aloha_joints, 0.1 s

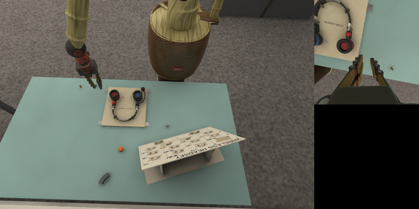R joints 59 31 38 87 1 26 -74, 321 -470 100, 0 1 -100, 25 -97 -1, 24. Torso joints 368. Base. Camera 851 -122 887, -47 1 -88, -3 100 2
[1.021, 0.534, 0.655, 1.512, 0.018, 0.447, -1.287, 0.18, 0.368, 0.000, 0.000, 0.000]

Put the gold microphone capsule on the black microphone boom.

[1.093, 0.599, 0.615, 1.425, 0.006, 0.503, -1.462, 0.18, 0.368, 0.000, 0.000, 0.000]
